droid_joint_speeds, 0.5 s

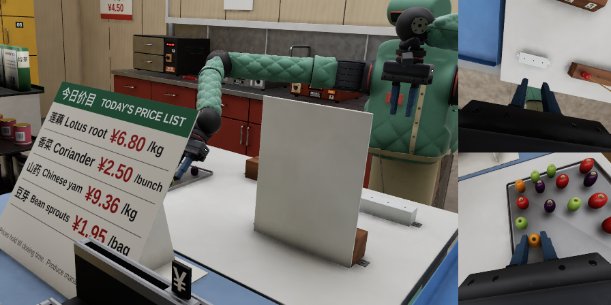R joints 99 70 -114 102 48 -45 -116, 869 -551 24, 70 -12 -71, -17 -99 0, 24. L joints 107 34 -90 102 -74 96 -121, 745 58 289, 0 0 -100, -16 -99 0, 28. Torso joints 612. Base. Camera 1923 207 476, -84 -46 -28, -49 87 5

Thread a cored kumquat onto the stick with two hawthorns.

[0.12, 0.02, 0.01, 0.06, 0.12, -0.11, -0.08, 0.80, 0.00, 0.00, 0.00, 0.00, 0.00, 0.00, 0.00, 0.75, 0.001, 0.000, 0.000, 0.000]
